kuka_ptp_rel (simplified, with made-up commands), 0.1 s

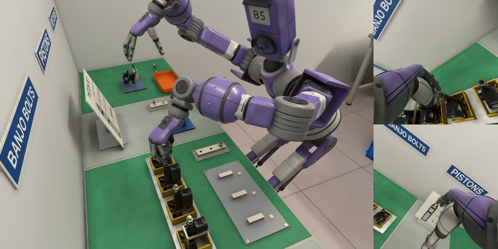R joints 155 27 -70 73 -101 103 -136, 586 -121 1182, 0 0 -100, 100 0 0, 96, tips 15 -12 123, 21 106 124, 4 106 125, -13 107 122. L joints 149 36 -103 96 68 -86 71, 623 173 956, -1 17 -99, -96 -26 -3, 6, tips 14 -37 124, 24 -61 126, 6 -55 125, -10 -43 55. Torso joints 276. Base. Camera 733 726 1491, -26 -76 -59, -94 35 -4

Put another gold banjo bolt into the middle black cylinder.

L: GRIP(0.0)
